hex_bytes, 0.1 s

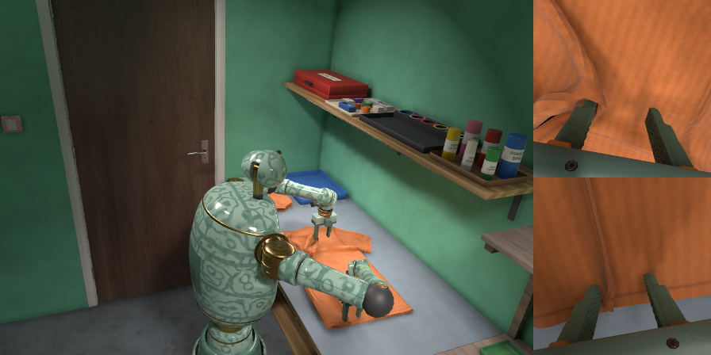R 373 1087 1162, 0 100 0, 94 0 35, 49. L 320 1052 1654, 0 100 0, 94 0 35, 55. Base. Camera 1107, 2 42 91, 100 -5 0

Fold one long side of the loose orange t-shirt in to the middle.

8008008008008008008D47F98017798008008007F3800800800
